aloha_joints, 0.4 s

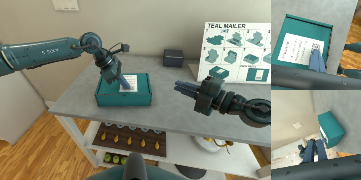R joints 103 81 -123 136 -45 -13 -139, 434 -156 137, 69 71 -15, -20 -2 -98, 10. L joints 95 34 -93 93 -70 63 -34, 494 36 88, 2 -51 -86, -100 -2 -1, 0. Torso joints 332. Base. Head 0 42. Camera 112 0 407, 74 0 -67, 0 -100 0
[1.652, 0.599, -1.621, 1.620, -1.215, 1.103, -0.601, 0.00, 1.804, 1.414, -2.154, 2.380, -0.778, -0.218, -2.429, 0.09, 0.332, 0.000, 0.000, 0.000, -0.002, 0.733]

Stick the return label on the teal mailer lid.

[1.686, 0.609, -1.586, 1.615, -1.184, 1.167, -0.596, 0.00, 1.799, 1.413, -2.152, 2.379, -0.785, -0.221, -2.425, 0.09, 0.333, 0.000, 0.000, 0.000, -0.004, 0.732]
